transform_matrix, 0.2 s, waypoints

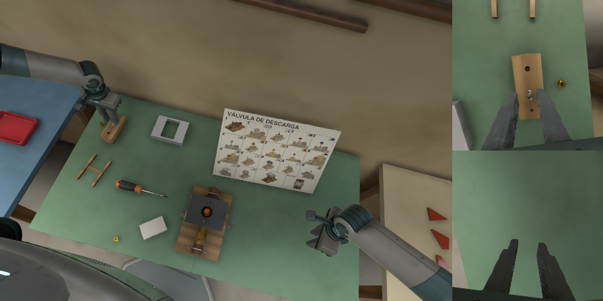R 427 -434 148, 0 -1 -100, 99 -12 0, 31. L 579 426 87, 0 0 -100, -10 99 0, 28. Base. Camera 165 -131 1037, 45 8 -89, 36 -93 10
right matrix: 0.125 0.992 -0.001 0.427 0.992 -0.125 -0.005 -0.434 -0.005 0.000 -1.000 0.148; gripper: 0.031
left matrix: -0.995 -0.102 -0.002 0.579 -0.102 0.995 0.001 0.426 0.002 0.001 -1.000 0.087; gripper: 0.028
base: 0.000 0.000 0.000

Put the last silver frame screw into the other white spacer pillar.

right matrix: 0.125 0.992 0.001 0.427 0.992 -0.125 0.004 -0.433 0.004 0.000 -1.000 0.148; gripper: 0.030
left matrix: -0.995 -0.102 -0.002 0.579 -0.102 0.995 0.000 0.425 0.002 0.001 -1.000 0.119; gripper: 0.000
